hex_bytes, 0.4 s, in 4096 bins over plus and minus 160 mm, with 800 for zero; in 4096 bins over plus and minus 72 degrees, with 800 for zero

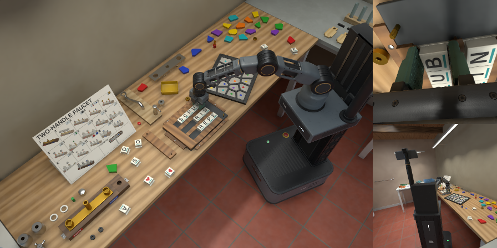R 52 1387 1104, -1 100 0, 73 1 -68, 37. Base. Camera 1419, -1 82 57, 100 1 0

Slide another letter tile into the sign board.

7FF7FE7B5800800800857800800800
